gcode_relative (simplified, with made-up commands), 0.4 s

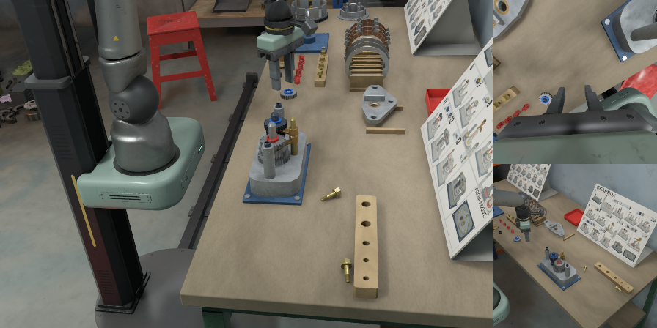R 377 86 98, 0 -1 -100, -51 -86 1, 38. Camera 550 -1071 638, -20 81 -55, 98 18 -9

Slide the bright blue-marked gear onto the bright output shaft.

G91 G1 X-4.5 Y81.5 Z-28.2 A0.0 B0.0 C9.7 S38.1
